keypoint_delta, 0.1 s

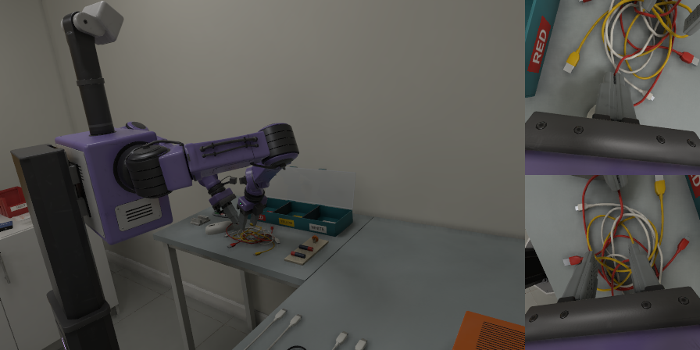R -113 508 1219, -29 90 34, 78 1 63, 43. L -166 528 1314, 45 85 -29, -54 0 -84, 1. Base. Camera 573, -3 26 96, 99 12 0

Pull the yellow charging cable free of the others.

R489500511505503499507502497 L499499499503500504498500497 B500500500
